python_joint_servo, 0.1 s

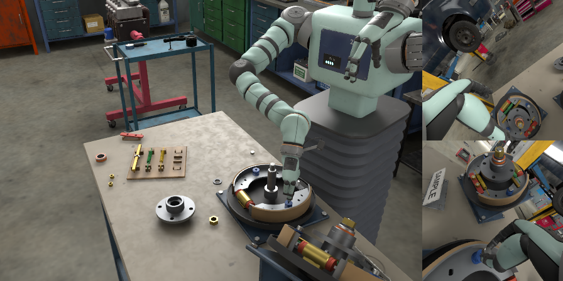R joints 73 12 -83 82 56 -70 87, 450 130 110, 0 1 -100, 86 51 1, 4, tips 13 28 104, 13 50 105, 5 38 52. L joints 101 86 -60 108 126 -107 81, 444 281 528, 0 0 -100, -100 0 0, 81, tips 13 10 103, 18 -89 104, 3 -90 105. Torso joints 364. Base. Camera 1151 668 814, -53 -68 -51, -77 63 -3
right.servo_j([1.269, 0.213, -1.446, 1.431, 0.978, -1.217, 1.512])
right.gripper.move(0.004)
right.move_thumb(0.013, 0.028, 0.104)
right.move_index(0.013, 0.050, 0.105)
right.move_middle(0.005, 0.038, 0.052)
left.servo_j([1.765, 1.500, -1.039, 1.882, 2.206, -1.876, 1.419])
left.gripper.move(0.081)
left.move_thumb(0.013, 0.010, 0.103)
left.move_index(0.018, -0.089, 0.104)
left.move_middle(0.003, -0.090, 0.105)
torso.move(0.364)
base.move(0.000, 0.000, 0.000)

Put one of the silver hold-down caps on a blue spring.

right.servo_j([1.268, 0.216, -1.447, 1.430, 0.977, -1.213, 1.508])
right.gripper.move(0.000)
right.move_thumb(0.015, 0.040, 0.100)
right.move_index(0.015, 0.037, 0.100)
left.servo_j([1.766, 1.498, -1.039, 1.881, 2.206, -1.877, 1.421])
